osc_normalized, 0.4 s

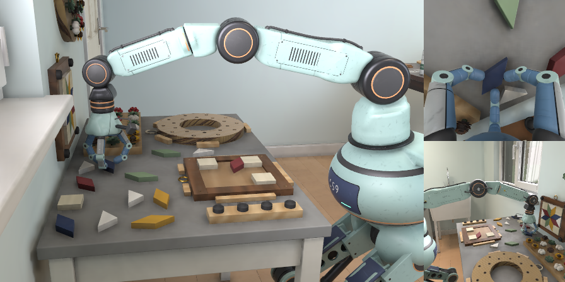R 645 -166 12, 0 0 -100, 96 28 0, 36, tips 0 -27 133, 22 14 132, -21 13 132. Base. Camera 667 945 443, -26 -91 -32, -96 27 1

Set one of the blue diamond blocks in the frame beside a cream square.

[-0.146, 0.087, 0.243, 0.000, 0.000, 0.000, 0.70, 0.000, 0.000, 0.000, 0.000, 0.000, 0.000, 0.000, 0.000, 0.000, 0.000, 0.000, 0.000]
